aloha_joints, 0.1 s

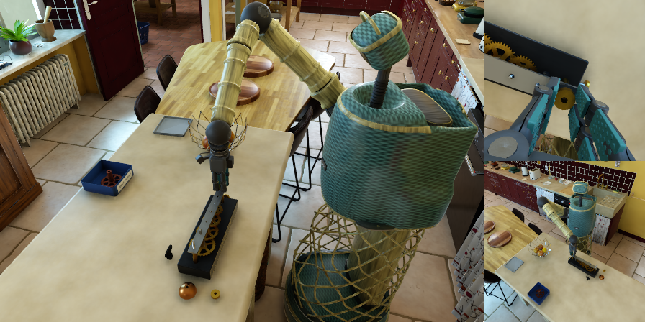R joints 136 13 48 114 129 53 85, 607 50 145, 0 1 -100, -27 -96 -1, 25. Torso joints 642. Base. Camera 615 1069 1037, -7 -79 -61, -100 9 0
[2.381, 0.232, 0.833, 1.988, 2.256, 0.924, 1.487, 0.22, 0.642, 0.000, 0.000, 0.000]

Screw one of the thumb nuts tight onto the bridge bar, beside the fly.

[2.452, 0.160, 0.746, 1.986, 2.372, 0.848, 1.865, 0.13, 0.642, 0.000, 0.000, 0.000]
